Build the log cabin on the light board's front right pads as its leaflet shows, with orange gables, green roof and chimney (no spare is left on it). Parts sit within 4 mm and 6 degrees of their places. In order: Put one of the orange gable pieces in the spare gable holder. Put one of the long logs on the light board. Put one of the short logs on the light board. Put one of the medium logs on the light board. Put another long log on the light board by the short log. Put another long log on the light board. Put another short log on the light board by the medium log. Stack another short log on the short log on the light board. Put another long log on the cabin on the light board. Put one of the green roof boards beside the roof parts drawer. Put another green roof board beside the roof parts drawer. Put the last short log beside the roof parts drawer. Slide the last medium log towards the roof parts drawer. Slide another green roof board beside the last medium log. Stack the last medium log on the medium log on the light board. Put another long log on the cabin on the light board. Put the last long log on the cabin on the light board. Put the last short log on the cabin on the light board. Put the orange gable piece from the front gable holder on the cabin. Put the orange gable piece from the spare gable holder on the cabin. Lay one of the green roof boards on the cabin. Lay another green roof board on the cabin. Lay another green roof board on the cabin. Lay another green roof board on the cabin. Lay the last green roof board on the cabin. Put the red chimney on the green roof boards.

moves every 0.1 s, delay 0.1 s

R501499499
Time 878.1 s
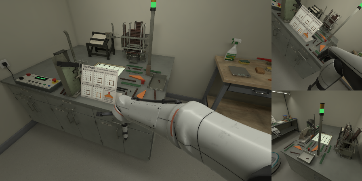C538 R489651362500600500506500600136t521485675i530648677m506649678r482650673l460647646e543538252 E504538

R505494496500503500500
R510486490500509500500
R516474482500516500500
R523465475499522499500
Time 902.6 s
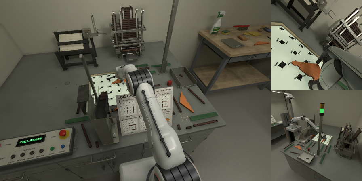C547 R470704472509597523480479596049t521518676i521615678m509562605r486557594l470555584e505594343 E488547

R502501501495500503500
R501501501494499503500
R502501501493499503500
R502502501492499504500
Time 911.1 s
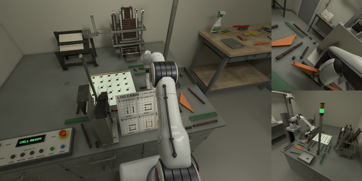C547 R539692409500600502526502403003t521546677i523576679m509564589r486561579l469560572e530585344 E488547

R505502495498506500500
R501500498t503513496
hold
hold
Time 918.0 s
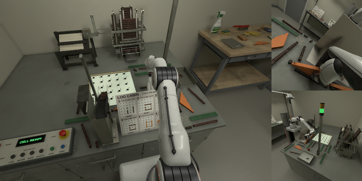C547 R541699406501600496516496401003t521545677i523576679m509564589r486561579l469560572e531593347 E488547

hold
hold
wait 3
R499499499
hold
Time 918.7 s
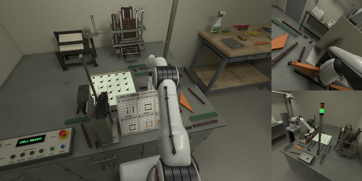C547 R541698406501600496516496401003t521545677i523576679m509564589r486561579l469560572e531592347 E488547

hold
Rt504514496i502487495
hold
hold
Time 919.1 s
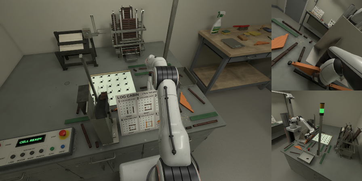C547 R541698406501600496516496401003t521545677i523576679m509564589r486561579l469560572e531592347 E488547

R500499500497500499500
R499499500494500499500
R498502500
R499504499
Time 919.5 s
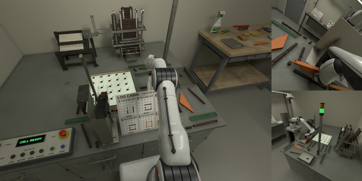C547 R541698406502600491516491402003t522545677i523576679m509564589r486561579l469560572e531597348 E488547

R500504499
R500505499
R500504499
R501504499
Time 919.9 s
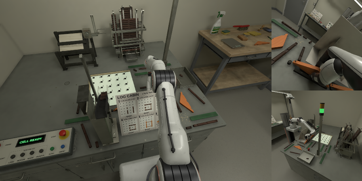C547 R541700406502600490516490402003t522546677i523576679m509564589r486561579l469560572e531599349 E488547

hold
R500504498
hold
hold
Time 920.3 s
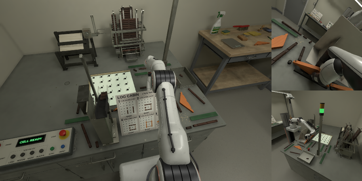C547 R541700406502600491516491402003t522546676i523577679m509564589r486561579l469560572e531599349 E488547

R501497498
R501491500
R499490506501498500500t501513496
R497493512502497500500
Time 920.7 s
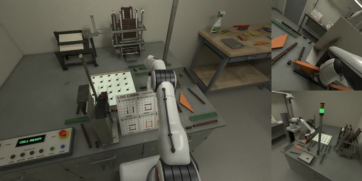C547 R541699406502600491516490402003t523546677i523577679m509564589r486561579l469560572e531598349 E488547

R496497517503496500500
R496499518503495500500
R497504513503496500500
R499509506
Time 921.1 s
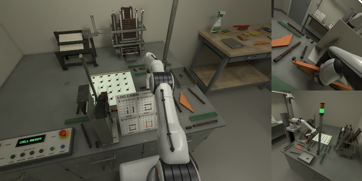C547 R539697414502600494523494403003t522546676i523577679m509564589r486561579l469560572e529605350 E488547

R500510502
R500508500
R500506499
R500504499
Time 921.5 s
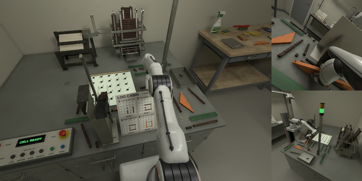C547 R539701415502600495524495403003t522546676i523577679m509564589r486561579l469560572e529608351 E488547

R500502499
hold
hold
Rt501510498i502489497
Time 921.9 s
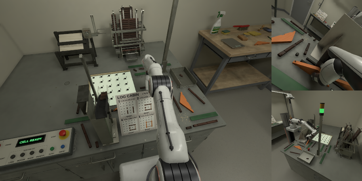C547 R539703415502600496524495403003t522546676i523577679m509564589r486561579l469560572e529609351 E488547

Rt500503499i500496499
Rt500499500i500501500
Rt500499500
Rt500499500i500502500
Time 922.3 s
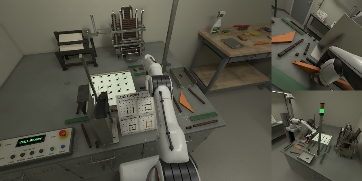C547 R539703415502600496524495403005t522544677i523578679m509564589r486561579l469560572e529608351 E488547

Rt500498500i499503500
Rt500495500i499509500m500499502r500499502l500499502
Rt500491500i498513499m500500503r500500505
Rt500494500i499512499m500498510r500499506l501497507
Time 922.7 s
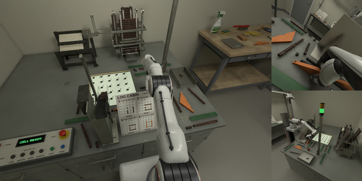C547 R539703415502600496524495403011t521541677i522583679m509564590r486561581l469559573e529608351 E488547

Rt500498500m500499506r500495507l502496506
Rt500503500m500499510r500497508l501498507
Rt500504500m500500508l501499506
Rt500504500r500501504l500501504
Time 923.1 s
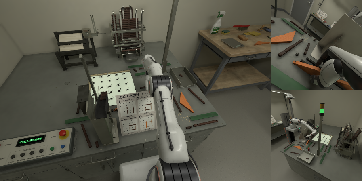C547 R539703415502600496524495403018t522538677i522593678m509562600r486557590l470556581e529608351 E488547

Rr500500503l500500503
R500498499m499500502
R500489499
R501479499500499501500l501500500
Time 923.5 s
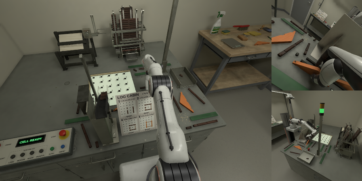C547 R539702415502600496524495403015t522541677i522593678m509562605r486557594l469556585e529608351 E488547

R507472499500497501500
R516473500500495500500
R531483506502488501500
R545497513503481502500
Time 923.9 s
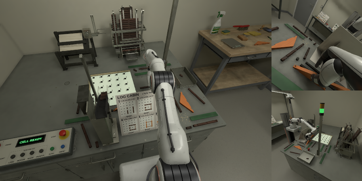C547 R544691417501600497530497405015t522541677i522593678m509562605r486557594l470556585e530601349 E488547

R554508518503476503500
R555514520504474503500
R545513517504478502500
R530508512504485501500
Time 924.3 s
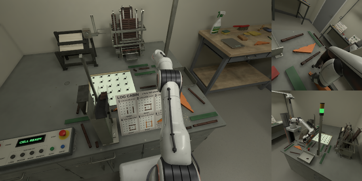C547 R566695424496600501562503421015t522541677i522593678m508562605r486557594l470556585e537598349 E488547

R515503506503492500500
R505500501
R500499500
hold
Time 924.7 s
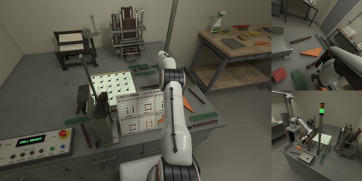C547 R572697427495600503569506428015t522541677i522593678m508562605r486557594l470556585e540597348 E488547

hold
Rt500494501i499508502
Rt499477503i498525503
Rt500461502i499544501
Rt501456499i500545497
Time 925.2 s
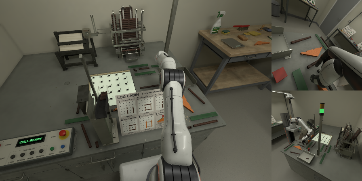C547 R572697427495600503569506428037t521527679i521609681m508562606r486557594l470556585e540597348 E488547

Rt501469497i501530495
Rt500480496
hold
hold
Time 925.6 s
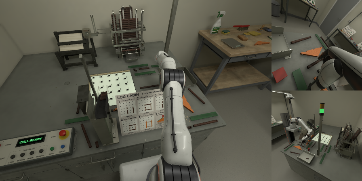C547 R572697427495600503569506428094t522489677i521647677m508562606r486557594l470556585e540597348 E488547

R511501500499493500500t500505501i500497501
R525502501498484500500t500511501i500492501
R539504502496476500500t500515501i500488501
R548505504495470500500t500512500i500489500
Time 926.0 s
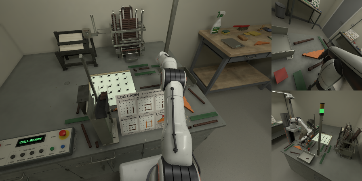C547 R577698428495600501577504437091t522491677i521644678m508562606r486557594l470556585e541596347 E488547

R553506504495468500500t500511500i500488500
R555506504495466499500t500512500i500487500
R554505504495465499500t500513500i500487500
R553506503496466499500t500512500i500487500
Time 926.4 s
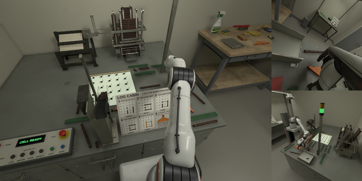C547 R602701429497599488599501486064t522508677i521625678m508562606r486557594l470556585e551592344 E488547

R552506503497467498500t500510500i500487495
R547506502497469498500t500509495i500487489
R536506500498475498500t500509488i502488481
R524506499500484499500t500509483i502489484
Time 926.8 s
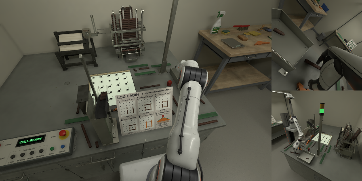C547 R622704430505598481595501530044t522520676i521609673m508562606r486557594l470556585e559590342 E488547

R512503499501492499500t500504489i502490490
Rt501504491i501490497
R500498500t502508493i501494499
Rt502512495i501495500
